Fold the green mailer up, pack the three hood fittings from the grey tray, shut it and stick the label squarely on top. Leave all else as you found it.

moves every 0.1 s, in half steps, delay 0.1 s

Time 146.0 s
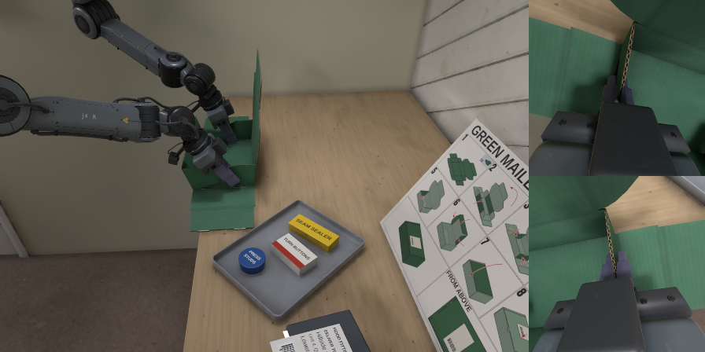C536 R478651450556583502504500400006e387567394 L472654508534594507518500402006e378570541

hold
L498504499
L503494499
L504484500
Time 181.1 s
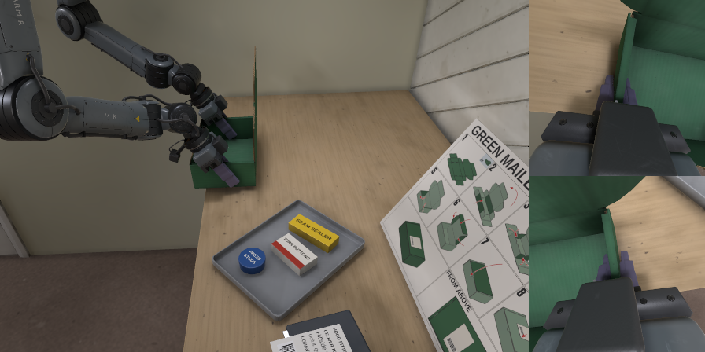C536 R478648450555584501500501400015e404564383 L473649510554584500500500400014e365571541

R529492509507498499493 L526494500
R541498510503496499493 L537500500500498500500
R545500507 L538504496
R536500506 L534504496500500500500
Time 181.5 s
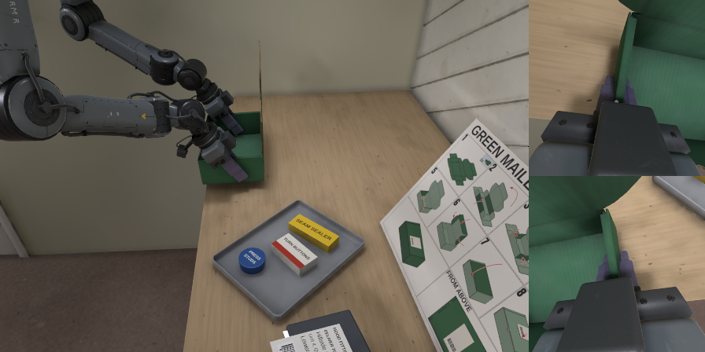C536 R486647451555583503502502400014e407564385 L480648511555584501501500400013e371571540

R526500506504498500520 L525504497500500500521
R510502506 L512504496
R502500505
hold
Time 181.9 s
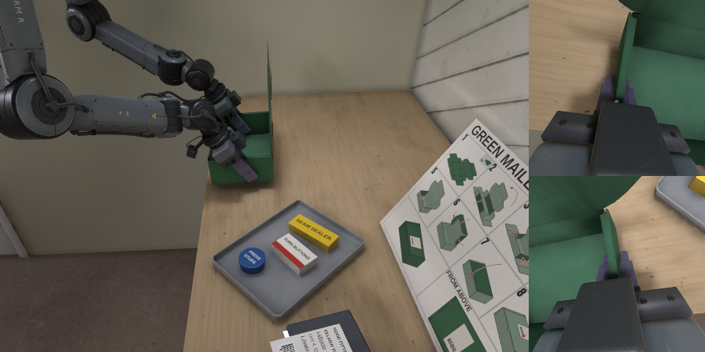C536 R490647451555583503502502400014e409564386 L484648510555584501501500400026e374571538

hold
hold
hold
hold
